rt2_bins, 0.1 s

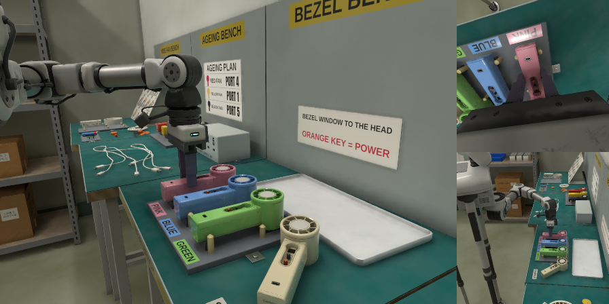R 581 -23 67, -1 1 -100, 35 94 0, 33. Base. Camera 182 -522 290, 70 66 -26, 68 -73 -4

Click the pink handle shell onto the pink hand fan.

0 128 128 128 128 128 128 152 128 128 128
